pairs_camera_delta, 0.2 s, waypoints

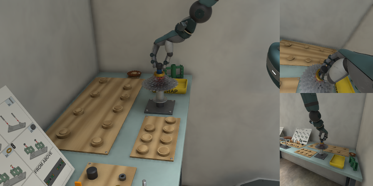R 75 -105 1024, -18 97 19, -75 -25 61, 16, tips 11 31 124, 25 63 125, 6 62 124. Base. Camera 533, -5 -90 -44

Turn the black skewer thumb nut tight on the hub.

position x=-1 y=+0 z=+1 rotation rx=+0.0 ry=+0.0 rz=+0.1 grip=+6 thumb thumb_x=+0 thumb_y=-4 thumb_z=+0 index index_x=+0 index_y=+4 index_z=+0 middle middle_x=+1 middle_y=+4 middle_z=+0 | base forward=+0 left=+0 turn_left=+0.0
